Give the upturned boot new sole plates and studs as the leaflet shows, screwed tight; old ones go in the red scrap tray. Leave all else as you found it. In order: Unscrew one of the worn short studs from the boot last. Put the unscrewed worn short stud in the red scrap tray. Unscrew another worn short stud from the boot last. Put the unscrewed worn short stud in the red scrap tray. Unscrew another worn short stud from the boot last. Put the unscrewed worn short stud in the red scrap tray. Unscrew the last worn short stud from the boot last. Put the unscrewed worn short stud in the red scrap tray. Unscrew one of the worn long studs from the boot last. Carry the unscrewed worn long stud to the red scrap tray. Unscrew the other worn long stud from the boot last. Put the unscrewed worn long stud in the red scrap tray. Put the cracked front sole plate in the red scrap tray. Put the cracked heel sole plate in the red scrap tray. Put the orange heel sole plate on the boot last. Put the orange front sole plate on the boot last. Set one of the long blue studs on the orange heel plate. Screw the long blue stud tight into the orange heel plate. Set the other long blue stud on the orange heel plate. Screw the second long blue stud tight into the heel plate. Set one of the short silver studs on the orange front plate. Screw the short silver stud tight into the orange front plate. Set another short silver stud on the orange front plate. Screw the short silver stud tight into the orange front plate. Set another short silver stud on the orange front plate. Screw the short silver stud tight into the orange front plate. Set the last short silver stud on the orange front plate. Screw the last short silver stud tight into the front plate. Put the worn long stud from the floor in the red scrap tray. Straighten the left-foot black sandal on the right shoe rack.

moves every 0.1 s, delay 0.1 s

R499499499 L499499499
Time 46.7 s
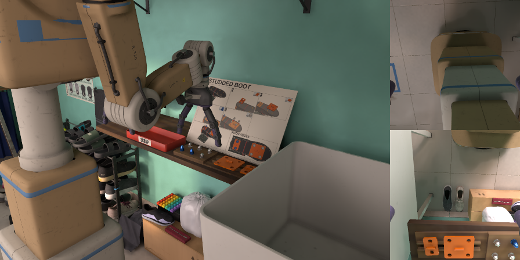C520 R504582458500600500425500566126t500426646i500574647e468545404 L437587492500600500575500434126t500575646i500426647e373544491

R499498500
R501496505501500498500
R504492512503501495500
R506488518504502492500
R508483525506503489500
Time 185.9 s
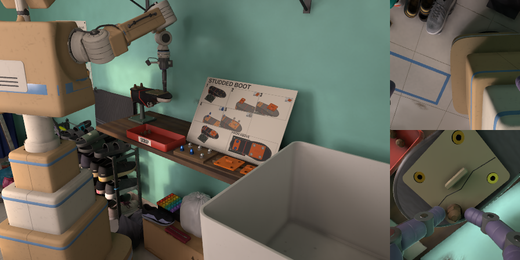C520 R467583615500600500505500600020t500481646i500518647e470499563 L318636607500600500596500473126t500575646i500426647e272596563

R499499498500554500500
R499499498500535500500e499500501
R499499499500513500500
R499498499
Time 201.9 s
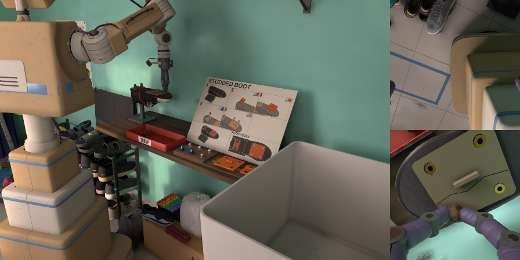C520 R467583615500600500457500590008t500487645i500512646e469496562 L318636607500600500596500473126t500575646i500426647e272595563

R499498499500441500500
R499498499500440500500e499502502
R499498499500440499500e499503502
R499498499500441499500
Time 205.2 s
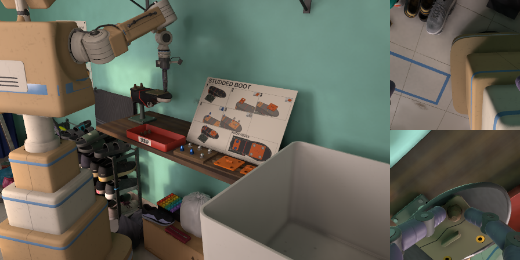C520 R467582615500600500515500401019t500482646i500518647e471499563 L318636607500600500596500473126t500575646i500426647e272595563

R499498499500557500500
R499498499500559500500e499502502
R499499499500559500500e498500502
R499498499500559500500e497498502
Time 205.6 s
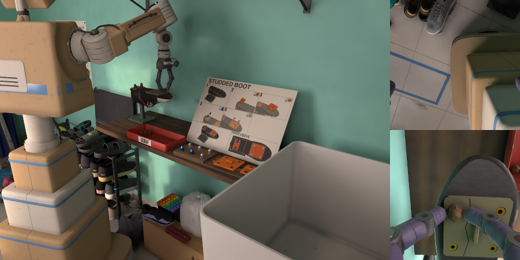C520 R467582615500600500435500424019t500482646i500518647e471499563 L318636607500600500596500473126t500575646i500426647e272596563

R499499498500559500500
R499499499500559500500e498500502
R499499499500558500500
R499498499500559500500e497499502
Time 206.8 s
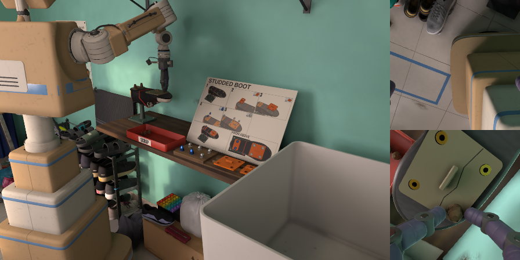C520 R467582615500600500515500599019t500482646i500518647e471500563 L318636607500600500596500473126t500575646i500426647e272596563

R499498499500534500500
R499498499
hold
hold
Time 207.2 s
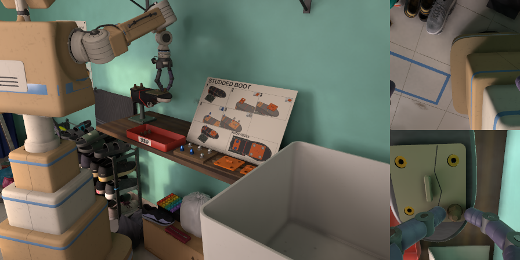C520 R467582615500600499571501571019t500482646i500518647e471500563 L318636607500600500596500473126t500575646i500426647e272595563

Rt500504500i500495500
hold
Rt500504500i500495500
Rt500504501i500494500
Rt500503499i500494498
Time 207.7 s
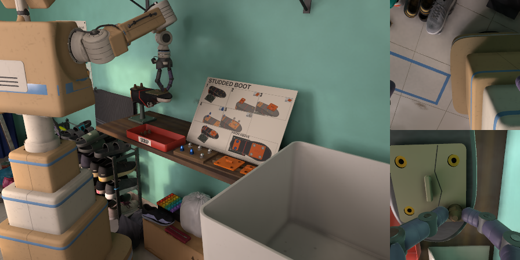C520 R467582615500600499570501571013t500485646i500514647e471500563 L318636607500600500596500473126t500575646i500426647e272595563

Rt500510496i500484493
Rt500516491i500475486
Rt500518490i500472484
R499498499501488499500t500519491i500472485
R499498499501465500500
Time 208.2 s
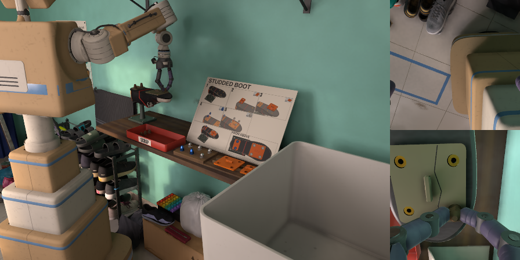C520 R467583615500600500569500572008t500487645i500512646e471500563 L318636607500600500596500473126t500575646i500426647e272595563

R499498499500447500500e494492501
R499498499500441500500
R499498499500441500500
R499498499500441500500
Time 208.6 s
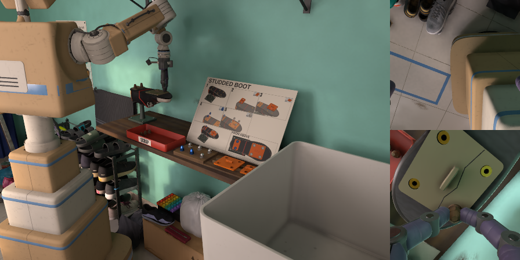C520 R467583615500600500502500600008t500487645i500512646e470497562 L318636607500600500596500473126t500575646i500426647e272596563

R499498499500440500500e499500501
R499498498500441500500
R499498499500442500500e499501502
R499498499500441499500
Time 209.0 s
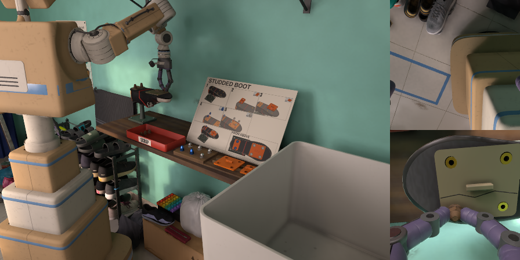C520 R467583615500600500425500566008t500488645i500512646e469496562 L318636607500600500596500473126t500575646i500426647e272596563

R499498499500441500500e498501502
R499498499500441500500e500503501
R499498499500441500500
R499498499500441500500e499501501
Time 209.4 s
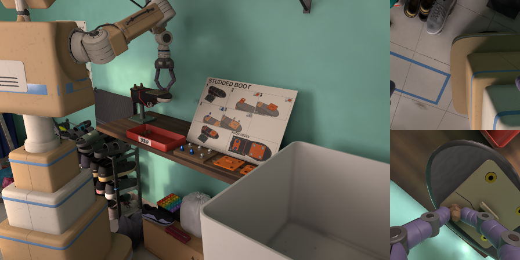C520 R467583615500600500401500486008t500488645i500512646e469496562 L318636607500600500596500473126t500575646i500426647e272596563

R499498499501441500500
R499498499501442500500e499500501
R499498499500442499500e499503503
R499498499500442499500
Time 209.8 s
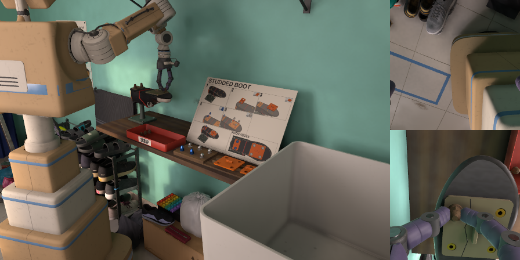C520 R467582615499600500446500416008t500488645i500512646e469495562 L318636607500600500596500473126t500575646i500426647e272596563

R499498499500441500500e498501502
R499498499500442500500
R499498499500442500500e499501501
R499498499500442500500e500503502
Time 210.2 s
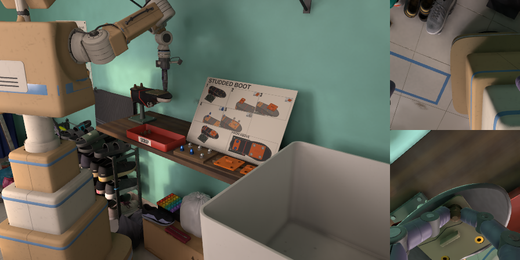C520 R467582615500600500529500404008t500488645i500512646e469495563 L318636607500600500596500473126t500575646i500426647e272596563

R499498499500441500500
R499498499500441500500e499500500
R499498499501453500500
R500497498500478500500
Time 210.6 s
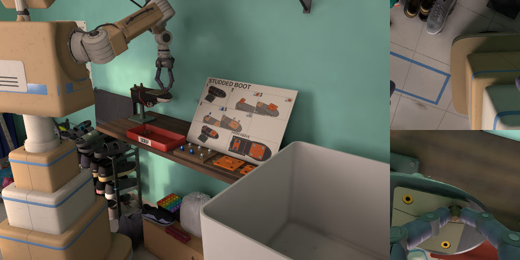C520 R467582615500600500591500458008t500488645i500512646e469495563 L318636607500600500596500473126t500575646i500426647e272595563

R500496499
R499495499
R499495499500500500500
hold
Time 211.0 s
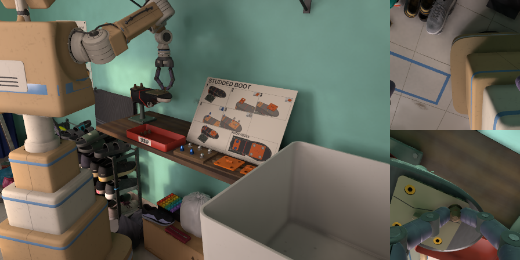C520 R467581615500600499595500469008t500488645i500512646e468495562 L318636607500600500596500473126t500575646i500426647e272596563

R499498499
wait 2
R495491492500507500500
R490485485500516500500
R484488476500533500500
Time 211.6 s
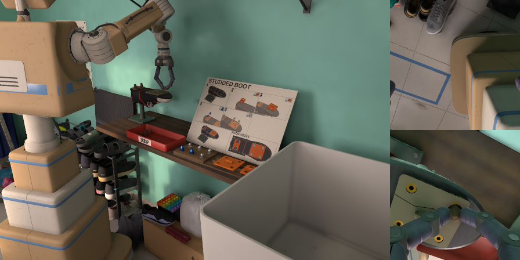C520 R466580614500600499594500466008t500488645i500512646e469494561 L318636607500600500596500473126t500575646i500426647e272596563

R480494469500548500500
R478498466500555500500e514498481
R478499465500557500500e511497482
R477499465499557501500e508495484
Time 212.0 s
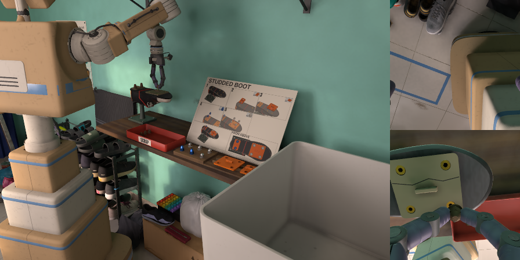C520 R459577603500600501557500418008t500488645i500512646e475493553 L318636607500600500596500473126t500575646i500426647e272595563

R477499465499558501500e507496486
R477501465499558501500e506500489
R477506466499558501500e507504492
R480514469499556502500e506509497
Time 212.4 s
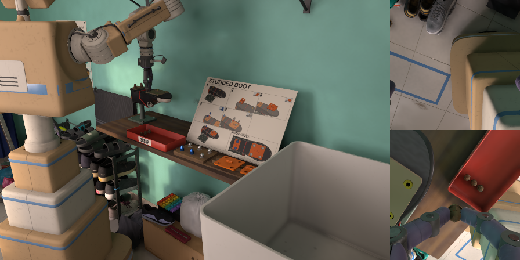C520 R450577590500600501487501401008t500488645i500512646e479491546 L318636607500600500596500473126t500575646i500426647e272596563

R483522473499556502500e506512501
R487529479499556502500e505517506
R490533484499557502500
R492535487499557502500
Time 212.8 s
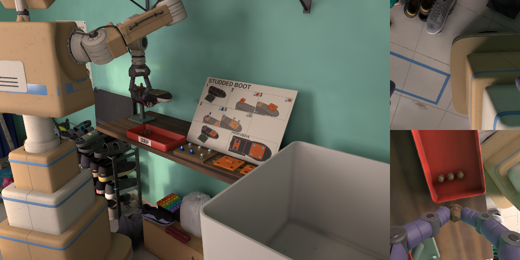C520 R442587577499600501412500452008t500488645i500512646e481496546 L318636607500600500596500473126t500575646i500426647e272596563

R493537488499558501500
R494537488498557501500
R494536488498554501500
R495531491499537500500
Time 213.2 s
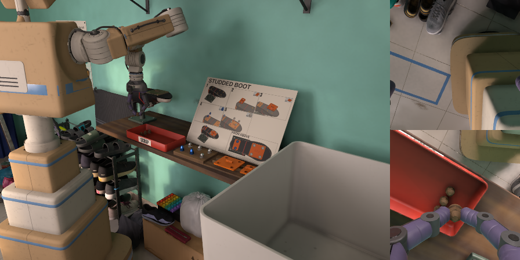C520 R439603573498600500406498534008t500488645i500512646e482507552 L318636607500600500596500473126t500575646i500426647e272596563

R496526494500520499500
R498514497501507499500
hold
hold
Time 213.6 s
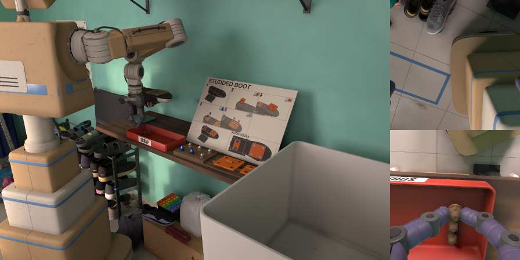C520 R438614570499600500424499565008t500488645i500512646e481516556 L318636607500600500596500473126t500575646i500426647e272596563

R499498499500500500500
hold
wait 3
R500499499
hold
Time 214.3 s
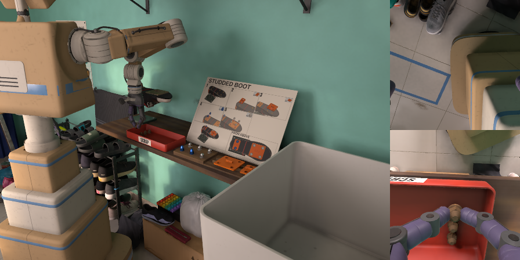C520 R438614570499600500424499565008t500488645i500512646e481516556 L318636607500600500596500473126t500575646i500426647e272596563

hold
hold
R499507500
R499516500500500499500
R499520499e499520505
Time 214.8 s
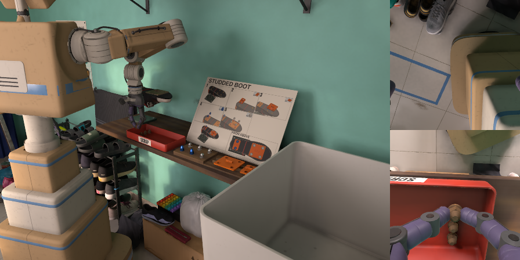C520 R438615570499600500424499565008t500488645i500512646e482517556 L318636607500600500596500473126t500575646i500426647e272596563

R499518499501500499500e500520502
R500514499
R500509499
R499505499
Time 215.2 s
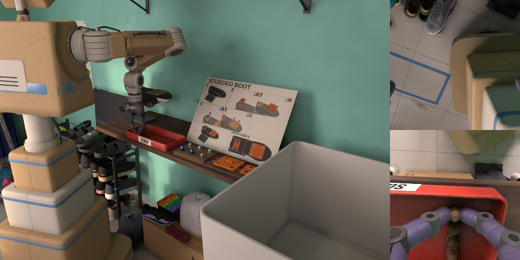C520 R438623570500600500424500565008t500488645i500512646e481524558 L318636607500600500596500473126t500575646i500426647e273595563

hold
hold
hold
Rt500514493i500479490
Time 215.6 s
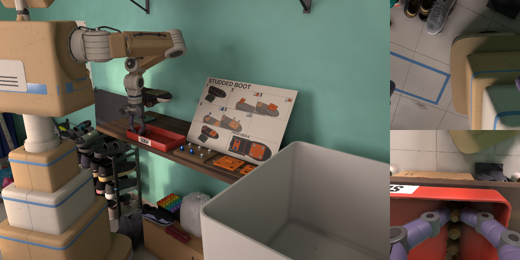C520 R438625570500600500424500565008t500488645i500512646e481526558 L318636607500600500596500473126t500575646i500426647e273595563

Rt500505498i500492497
Rt500499500i500501500
Rt500497500i500503500
Rt500497500i500503500
hold
Ri500502500
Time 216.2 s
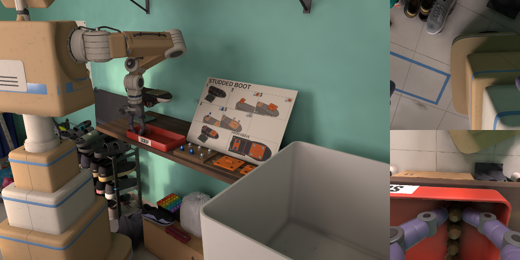C520 R438625570500600500424500565014t500484646i500515647e481526558 L318636607500600500596500473126t500575646i500426647e273595563

R499498499
R499496499t500499500
R500487499
R500477500
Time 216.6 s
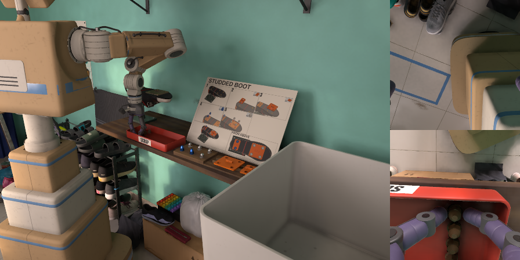C520 R438624570500600500424500565017t500483646i500517647e481525558 L318636607500600500596500473126t500575646i500426647e273595563

R498464502500500501500
R497453507
R495446514
R493445521499500499500e488458502
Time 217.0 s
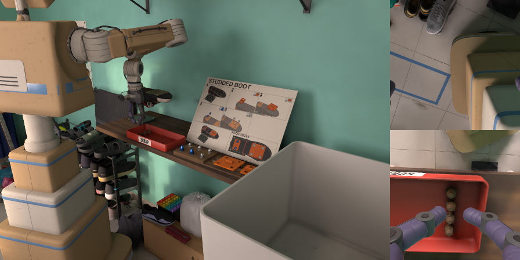C520 R438608572499600501424498565017t500483646i500517647e482516555 L318636607500600500596500473126t500575646i500426647e273595563

R492444525e484455502
R492445526e481455499
R492449531e479462502
R491456539e472465507
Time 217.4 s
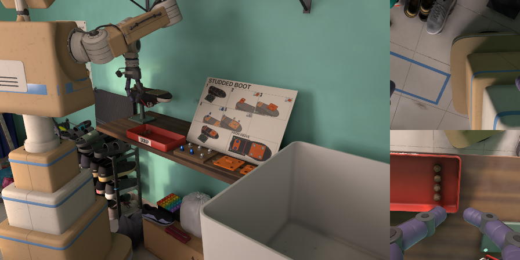C520 R435585583500600501424500565017t500483646i500517647e477497554 L318636607500600500596500473126t500575646i500426647e272595563

R490471548e467477518
R490484555e465491528
R490493558e462500533
R490497559
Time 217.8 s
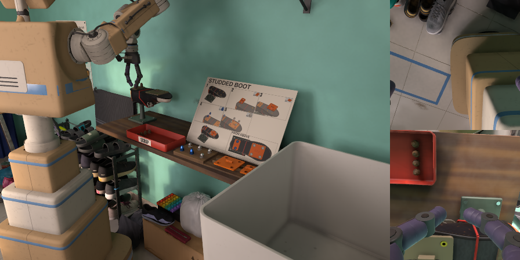C520 R432574602500600499424500565017t500483646i500517647e464487561 L318636607500600500596500473126t500575646i500426647e272596563

R491500558
R492502555
R493510541
R496518525
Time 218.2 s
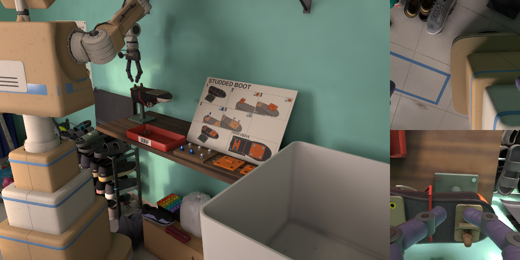C520 R428574627499600499424500565017t500483646i500517647e445491575 L318636607500600500596500473126t500575646i500426647e272596563

R499521511
R500518503
R500509499
hold
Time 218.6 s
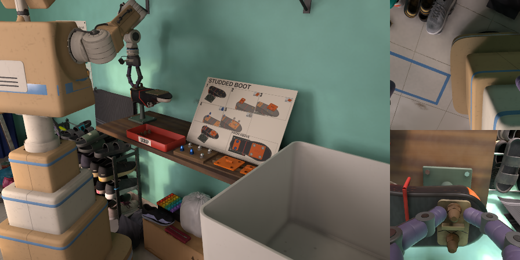C520 R427583634500600499424500565017t500483646i500517647e439498581 L318636607500600500596500473126t500575646i500426647e272596563

hold
R500499499
hold
Rt500504500i500495500
R501499498
Rt500504500i500495500
